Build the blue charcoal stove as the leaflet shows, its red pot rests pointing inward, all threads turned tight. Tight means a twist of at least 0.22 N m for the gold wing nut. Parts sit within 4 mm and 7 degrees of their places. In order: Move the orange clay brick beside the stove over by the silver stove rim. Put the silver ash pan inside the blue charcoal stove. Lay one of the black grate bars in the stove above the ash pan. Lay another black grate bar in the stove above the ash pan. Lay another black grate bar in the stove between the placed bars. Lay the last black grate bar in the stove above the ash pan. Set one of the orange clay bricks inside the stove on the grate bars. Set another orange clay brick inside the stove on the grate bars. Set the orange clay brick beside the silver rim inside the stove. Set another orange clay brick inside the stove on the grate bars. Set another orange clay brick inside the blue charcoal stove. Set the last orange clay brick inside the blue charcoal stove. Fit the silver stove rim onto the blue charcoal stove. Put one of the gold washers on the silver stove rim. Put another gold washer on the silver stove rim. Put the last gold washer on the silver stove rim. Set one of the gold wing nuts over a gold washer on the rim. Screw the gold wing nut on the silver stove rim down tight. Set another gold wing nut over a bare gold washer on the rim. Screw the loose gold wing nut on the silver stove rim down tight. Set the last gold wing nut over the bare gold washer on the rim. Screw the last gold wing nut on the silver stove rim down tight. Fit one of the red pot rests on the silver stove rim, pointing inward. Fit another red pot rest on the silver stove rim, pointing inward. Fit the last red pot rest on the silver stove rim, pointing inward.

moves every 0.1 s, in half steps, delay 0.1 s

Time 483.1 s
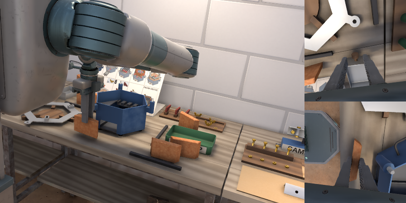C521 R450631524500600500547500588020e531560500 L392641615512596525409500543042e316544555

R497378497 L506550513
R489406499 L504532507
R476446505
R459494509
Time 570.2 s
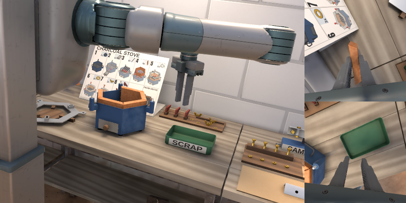C521 R539607531500600500562500421033e586532460 L403622638507600507438510422020e327526596

L511460379492452500500e474472488
Re500504506 L555456396492446500500e525470510
L594452404492440500500e569470527
L622448407492434500500e601466535
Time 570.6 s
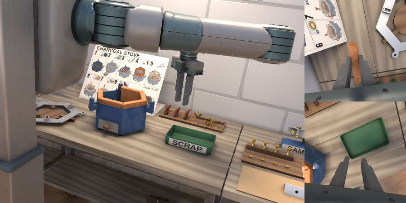C521 R539607531500600500562500421033e586532460 L406617622506600505458507409020e324523594

L634444404494430502500
L640442404494428502500
L639442402494428502500
L640442404494428502500
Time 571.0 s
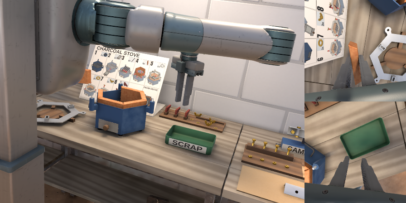C521 R540607531500600500562500421033e586532460 L430608606503600503499503400020e345516600

L638442405494428502500e649462514
L638442405496426501500e652458504
L633448408496430501500e652462496
L624460413496434501500e642468489
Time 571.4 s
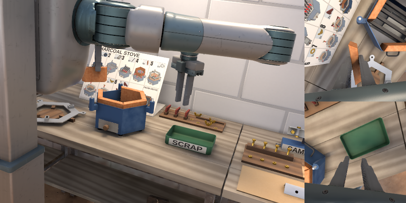C521 R540607531500600500562500421033e586532460 L449600593501600501533501406020e363512602

L604476426498446501500e623486488
L576496444498458501500e594500489
L548508462498472501500e564510493
Le536506494
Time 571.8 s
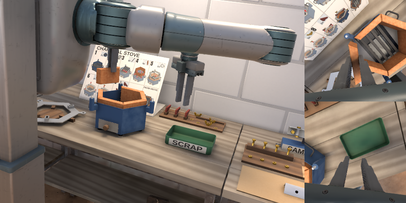C521 R540607531500600500562500421033e586532460 L465597582500600500558500419020e383508600

L508504492
hold
hold
hold
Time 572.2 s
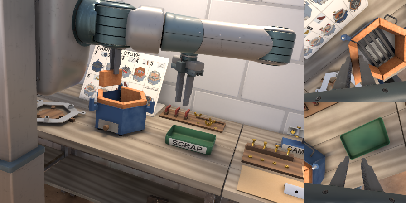C521 R540607531500600500562500421033e586532460 L467598580500600500562500421020e387508600

L498500499502500501500
L498504499503500503500
L495514497
L497522497
L498524494
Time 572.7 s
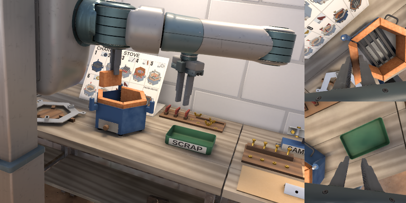C521 R540607531500600500562500421033e586532460 L467599580499600501562501421020e388508599

L500522494
L498518494
L499518496
L497524497
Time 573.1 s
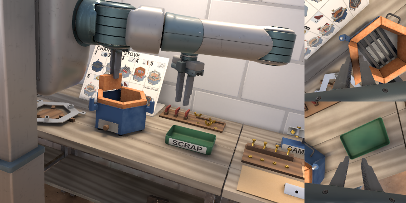C521 R540607531500600500562500421033e586532460 L467603580499600501562502421020e389511600

L498534499
L496552499
L496562499
L494560500
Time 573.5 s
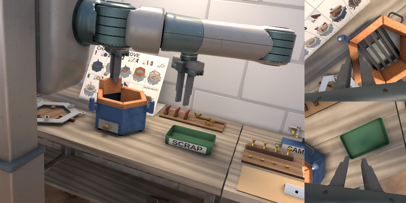C521 R540607531500600500562500421033e586532460 L467610580499600501562502421020e390516600

L494546502
L496530501
L498518499
hold
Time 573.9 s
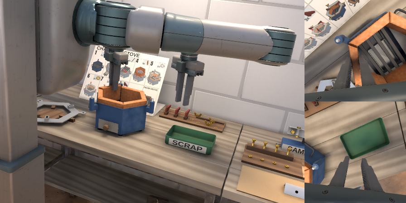C521 R540607531500600500562500421033e586532460 L467617580498600501562502422020e391520600

hold
hold
hold
R498498499500500500527 L498498499500502500513
hold
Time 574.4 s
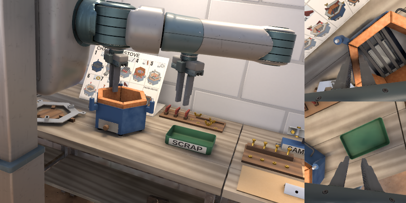C521 R540607531500600500562500421033e586532460 L467619580499600501562502421020e391521600

hold
hold
R484496500 L496488499
R461492502498500501500 L494466500
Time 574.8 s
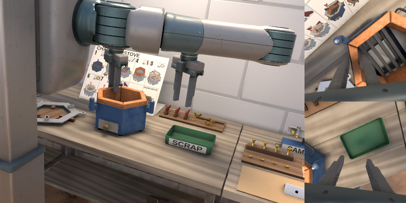C521 R540607531500600500562500421060e586532460 L467619580499600501561502421033e391521600

R423488508497500503500 L484446500
R385484512495500505500 L466438503
R353482517495500505500 L433448506
R331484519494500508500e462504651 L395470512e399472511
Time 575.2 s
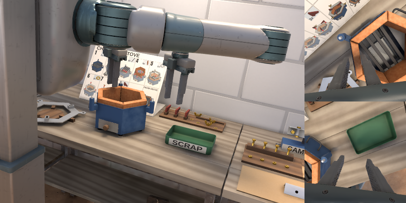C521 R528606533498600499562500421060e585533467 L464611580499600501561502421033e388517601

R320490517494500508500e449504665 L363494514499498498500e372486510
R316492516494500508500e434508671 L343518517e355504506
R314496517494500508500e420514673 L334534516e340516500
R314496517492500510500e405516671 L334544516e338526492
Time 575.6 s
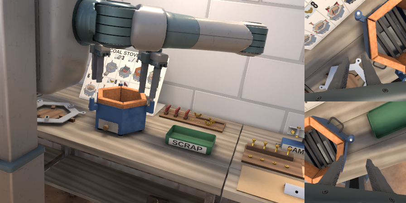C521 R501605536495600495562500421060e578533492 L444611583500600501562501421033e370514602

R315498519492500510500 L334550514e338530482
R316498518492500510500 L334550516e337534471
R314498517494500510500 L334552516498500501500e338532461
R314496517494500510500 L334550516e341532450
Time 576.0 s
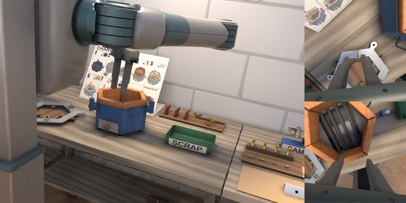C521 R469605540490599491562499421060e558536524 L416619587500600501562501421033e338519599

R320502516494500510500 L338550515e345532440
R329510517494500508500 L346548513e358530435
R343536516496500507500 L366542511e377528436
R359570513496500507500 L396532507e404526445
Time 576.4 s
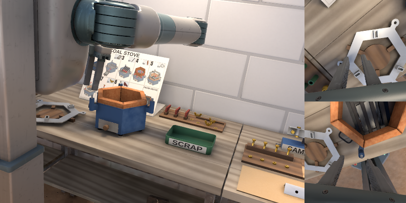C521 R441606543486598487562499421060e535540543 L391627590500600500562500421033e314524589

R376600511498500507500 L429522505e435524459
R391616509498500507500
R407610509498500507500 L484502500
R427592505
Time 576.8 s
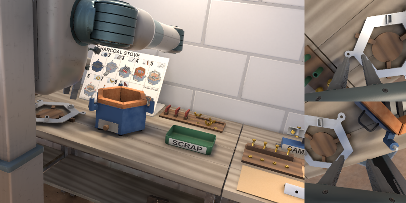C521 R424620545483597485562499421060e522550548 L382630591500600500562500421033e306527584

R451564503 L499498498500500500500
R473534501
hold
R498504499
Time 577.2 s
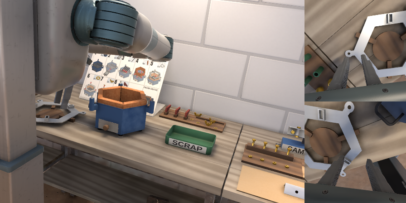C521 R416630546482597485562499421060e513559549 L382630591500600500562500421033e305527584

hold
hold
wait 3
R505498497 L503496497
hold
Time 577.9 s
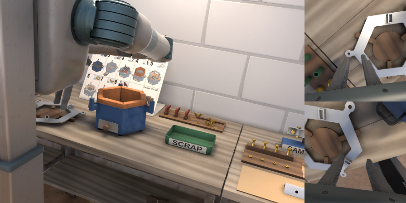C521 R416630546482597485562500421060e513560549 L382630591500600500562500421033e305527584

hold
hold
hold
L501498498500500500540
L501498498500500500540
